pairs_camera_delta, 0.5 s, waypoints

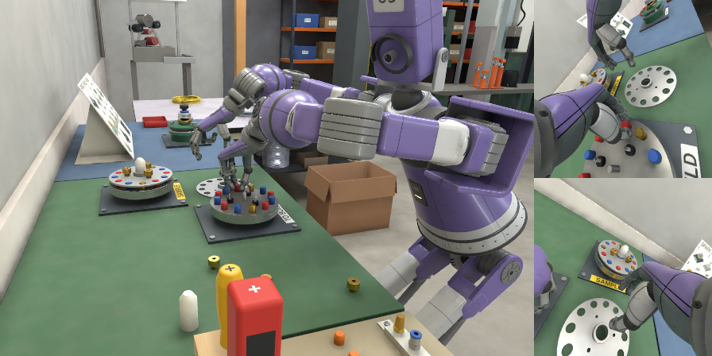R -155 -65 1132, -3 94 35, -100 0 -7, 57, tips 15 11 125, 24 83 126, 6 83 126, -10 40 66. L -76 18 1028, -3 94 34, 84 21 -51, 10, tips 15 -33 125, 24 -58 126, 6 -57 125, -11 -43 56. Base. Camera 436, 2 -94 -34

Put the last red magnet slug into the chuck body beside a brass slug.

R: position x=+32 y=+50 z=+34 rotation rx=+0.2 ry=-3.4 rz=-1.7 grip=+1 thumb thumb_x=+0 thumb_y=+0 thumb_z=+0 index index_x=+0 index_y=+0 index_z=+0 middle middle_x=+0 middle_y=+0 middle_z=+0 ring ring_x=+0 ring_y=+0 ring_z=-1 | L: position x=+4 y=-32 z=-48 rotation rx=+0.2 ry=-0.6 rz=-0.2 grip=+21 thumb thumb_x=+0 thumb_y=+12 thumb_z=+0 index index_x=+0 index_y=-14 index_z=+0 middle middle_x=+0 middle_y=-14 middle_z=+0 ring ring_x=+0 ring_y=+1 ring_z=+5 | base forward=+0 left=+0 turn_left=+0.0
